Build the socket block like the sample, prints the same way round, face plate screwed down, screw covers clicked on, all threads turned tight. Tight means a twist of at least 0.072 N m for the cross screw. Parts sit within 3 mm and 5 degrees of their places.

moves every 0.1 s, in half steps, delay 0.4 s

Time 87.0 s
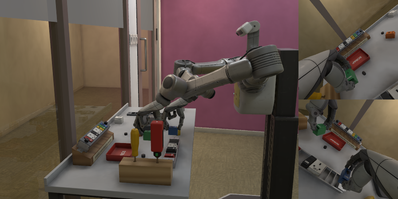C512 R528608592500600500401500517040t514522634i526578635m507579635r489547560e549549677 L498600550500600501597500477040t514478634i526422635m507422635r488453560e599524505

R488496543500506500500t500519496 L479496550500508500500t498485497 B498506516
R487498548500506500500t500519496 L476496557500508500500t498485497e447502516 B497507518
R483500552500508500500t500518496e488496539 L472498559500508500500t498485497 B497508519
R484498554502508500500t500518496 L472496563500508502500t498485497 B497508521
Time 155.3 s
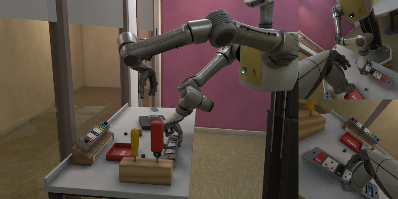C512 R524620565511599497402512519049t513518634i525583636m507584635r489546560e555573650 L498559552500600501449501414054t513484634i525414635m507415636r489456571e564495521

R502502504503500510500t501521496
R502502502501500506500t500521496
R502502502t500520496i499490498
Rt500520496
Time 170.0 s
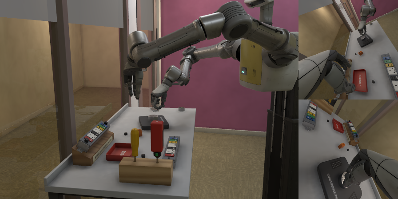C512 R513606673491599511423500436000t518541622i519560623m507547575r489544566e575534764 L485559550500600500533500406054t513484634i525414635m507415636r489456571e573489511

R506500387500484502500e437526414
R506498387498484502500e443524411
R506498387498482500500e450528409
R506498389500482500500e454522406
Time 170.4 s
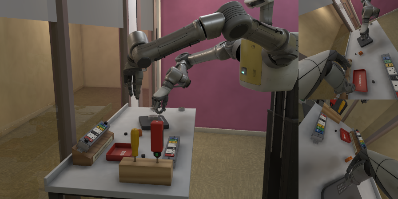C512 R514606649490599510431500428000t518541622i519560623m507547575r489544566e561543750 L485559550500600500533500406054t513484634i525414635m507415636r489456571e573489511

R506498389500484500500e458516402
R508500389498484500500e464514401
R506498389498484500500e468508401
R506498389498484502500e473506398
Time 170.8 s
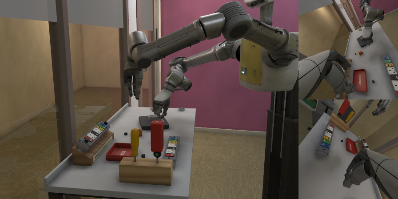C512 R515607625489599509441500420000t518541622i519560623m507547575r489544566e549549731 L485559550500600500533500406054t513484634i525414635m507415636r489456571e573489511

R506498389498484502500e479502398
R507498391498484500500e483498397
R507498391498484500500e489498397
R507498391498484500500e495496396
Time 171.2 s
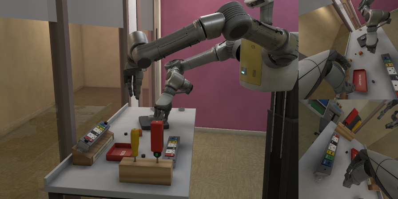C512 R516607601488599508450501413000t518541622i519560623m507547575r489544566e540551710 L485559550500600500533500406054t513484634i525414635m507415636r489456571e573489511

R507498391498484500500e501494395
R507498391498484502500e505488393
R504498389498484502500
R505500391498484500500
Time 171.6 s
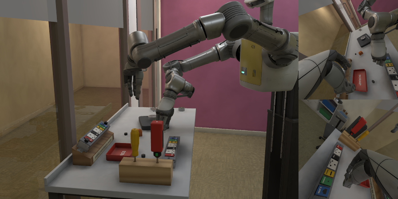C512 R517607576487599506461501408000t518541622i519560623m507547575r489544566e536551688 L485559550500600500533500406054t513484634i525414635m507415636r489456571e573489511

R505512397498484500500
R504524405496486502500
R502532427496490502500
R501532454496494502500
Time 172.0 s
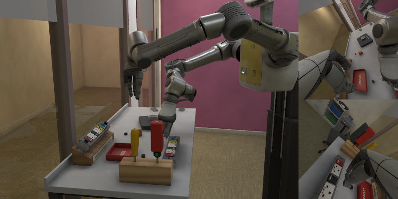C512 R518608552487599505472501404000t518541622i519560623m507547575r489544566e537548665 L485559550500600500533500406054t513484634i525414635m507415636r489456571e573489511

R500520482
hold
R498500504498500500500
R500498504
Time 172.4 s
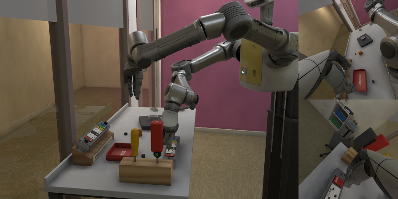C512 R518614533486599504482501402000t518541622i519560623m507547575r489544566e546549642 L485559550500600500533500406054t513484634i525414635m507415636r489456571e573489511

hold
hold
hold
hold
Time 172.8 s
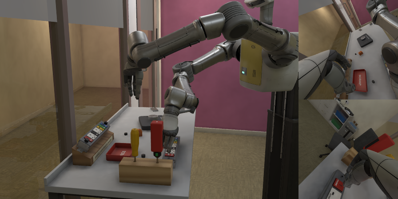C512 R518615532486599503482500402000t518541622i519560623m507547575r489544566e546549641 L485559550500600500533500406054t513484634i525414635m507415636r489456571e573489511

R502498504
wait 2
R502502504
R502506504
R505508506
R505508506
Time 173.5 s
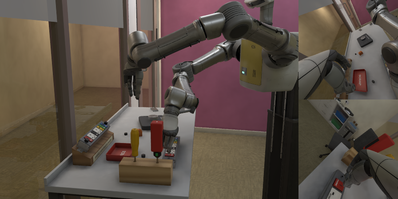C512 R518615532486599502482500402000t518541622i519560623m507547575r489544566e546550642 L485559550500600500533500406054t513484634i525414635m507415636r489456571e573489511

hold
hold
hold
hold
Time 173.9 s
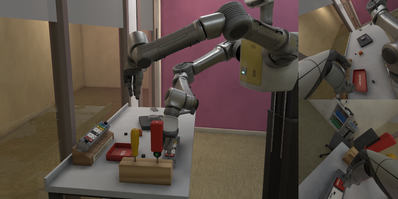C512 R518617533486599502482500402000t518541622i519560623m507547575r489544566e547550642 L485559550500600500533500406054t513484634i525414635m507415636r489456571e573489511

hold
R503498506
R503498508
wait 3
R502498500
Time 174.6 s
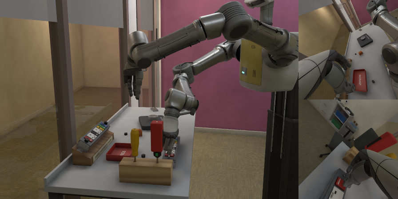C512 R518618533486599502482500402000t518541622i519560623m507547575r489544566e547551642 L485559550500600500533500406054t513484634i525414635m507415636r489456571e573489511

hold
R502500500
R502502502
hold
R502500504
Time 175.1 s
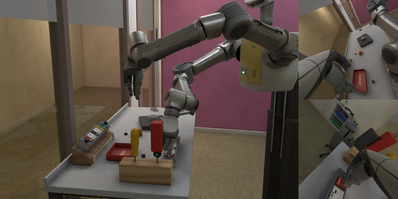C512 R518618533486599502482500402000t518541622i519560623m507547575r489544566e547551642 L485559550500600500533500406054t513484634i525414635m507415636r489456571e573489511

R502500504
hold
Rt500502499i500499500
Rt500502499
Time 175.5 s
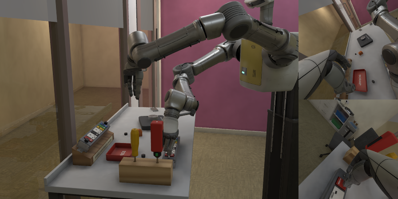C512 R518618533486599502482500402000t518541622i519560623m507547575r489544566e547551642 L485559550500600500533500406054t513484634i525414635m507415636r489456571e573489511

hold
R502500502t499502499
R502502502t499501499i500498499
R502502504
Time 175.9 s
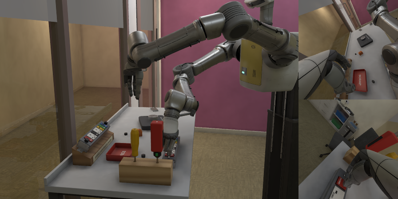C512 R518619533486599502482500402000t518542622i519560624m507547575r489544566e547552642 L485559550500600500533500406054t513484634i525414635m507415636r489456571e573489511

R502502504
Rt500501500i500499500
Rt500500501i500501500
Rt500499500
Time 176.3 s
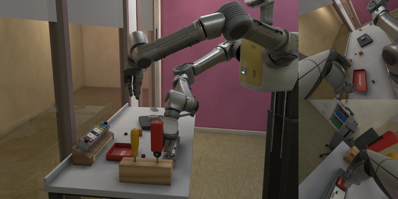C512 R518619533486599502482500402000t518542621i519560624m507547575r489544566e547552642 L485559550500600500533500406054t513484634i525414635m507415636r489456571e573489511

Ri500502500
Rt500498500
Rt499497500i499504500
Rt499493500i499507500m500500502r500499502
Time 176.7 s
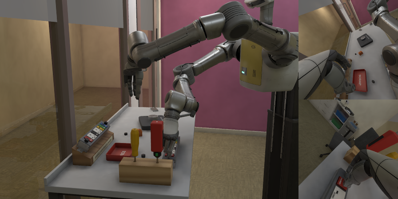C512 R518620533486599502482500402000t518542622i519560624m507547575r489544566e547552642 L485559550500600500533500406054t513484634i525414635m507415636r489456571e573489511

Rr500499504
Rt499496501m500499503
R502494502500500498500m500500502
R500480502499500492500m500500502r500500501
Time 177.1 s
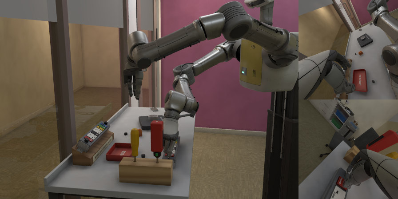C512 R518620533486599502482500402000t518539622i519563624m507547575r489544566e547552642 L485559550500600500533500406054t513484634i525414635m507415636r489456571e573489511

R498464504498500484500t500499500m500500502r500500501e491472495
R498462504498500480500e491468495
R500468504496500482500e493476495
R502482502
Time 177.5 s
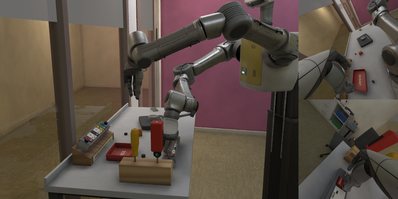C512 R519619533487599502482500402007t517534622i518568624m507547578r489543570e547552642 L485559550500600500533500406054t513484634i525414635m507415636r489456571e573489511

R502490502500500496500
hold
hold
hold
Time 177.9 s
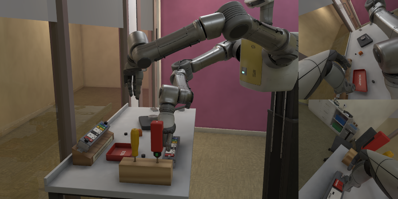C512 R518613533499600500482500402008t517533622i518568624m507547580r489543571e545547642 L485559550500600500533500406054t513484634i525414635m507415636r489456571e573489511

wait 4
R504498504498512500500
R504498504498524500500
R502498504500532500500
R502500504500536500500
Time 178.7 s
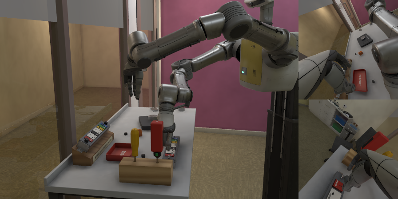C512 R518612533500600501482501402008t517533622i518568624m507547580r489543571e545546641 L485559550500600500533500406054t513484634i525414635m507415636r489456571e573489511

R504500502500538502500
R504498500500538502500
R504498500500538500500e512508485
R502500502500538500500e506490483
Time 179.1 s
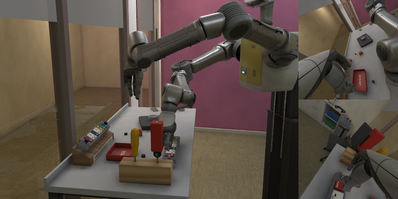C512 R518612533501600500465500406008t517533622i518568624m507547580r489543571e545548643 L485559550500600500533500406054t513484634i525414635m507415636r489456571e573489511

R502498504500538502500e502476480
R502498502498536502500e499464476
R502498502498538500500e503462470
R502498502500538500500e508462465
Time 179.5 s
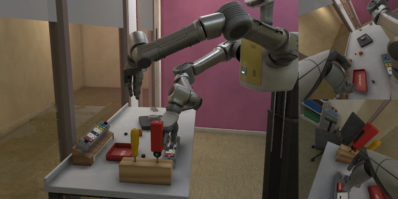C512 R519613533501600500440500420008t517533622i518568624m507547580r489543571e547551641 L485559550500600500533500406054t513484634i525414635m507415636r489456571e573489511

R502496502500538500500e512466463
R502496502500536500500e516476462
R504498502500532500500
R502498504500524500500
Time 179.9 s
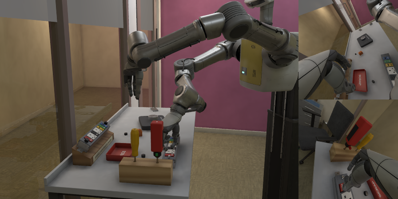C512 R519613532500600499420500440008t517533622i518568624m507547580r489543571e547545637 L485559550500600500533500406054t513484634i525414635m507415636r489456571e573489511

R502498504500512500500
hold
hold
hold
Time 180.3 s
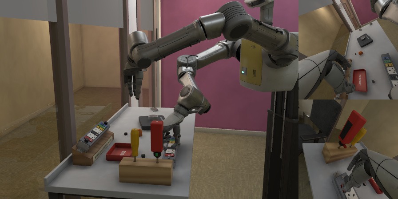C512 R519613532500600499408500461008t517533622i518568624m507547580r489543571e549540631 L485559550500600500533500406054t513484634i525414635m507415636r489456571e573489511

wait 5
R502500502504490504500
R502502502509480505500
R504504500511472507500
R504504500513468507500e502486496
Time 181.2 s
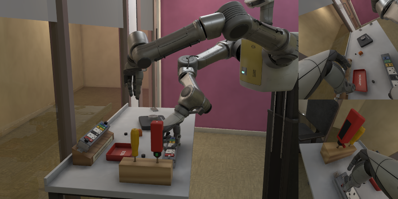C512 R519613532500600499407500464008t517533622i518568624m507547580r489543571e550540630 L485559550500600500533500406054t513484634i525414635m507415636r489456571e573489511

R504504502513470507500
R502504502509474505500
R502510502506482503500
R502514504502490502500
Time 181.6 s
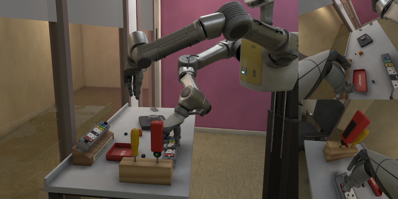C512 R519614532496600506413499450008t517533622i518568624m507547580r489543571e550539629 L485559550500600500533500406054t513484634i525414635m507415636r489456571e573489511

R504518504
R502518504500500500500
R502514502
R502506502
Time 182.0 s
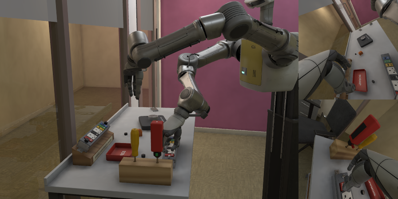C512 R519616532491599511423500437008t517533622i518568624m507547580r489543571e550538629 L485559550500600500533500406054t513484634i525414635m507415636r489456571e573489511

hold
R502498504
hold
hold
